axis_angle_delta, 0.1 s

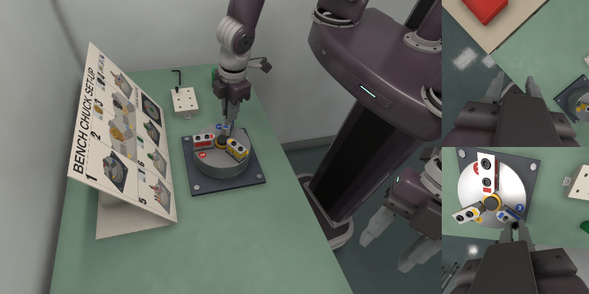R 399 -102 129, 0 0 -100, 18 -98 0, 17. L 337 348 229, 31 17 -94, 49 -87 1, 48. Base. Camera 633 372 624, -26 -58 -77, -93 37 4

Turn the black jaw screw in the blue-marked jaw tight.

right position: 0.0 0.0 0.0; rotation: 0.01 -0.01 1.00 29.6
left position: 0.0 0.0 0.0
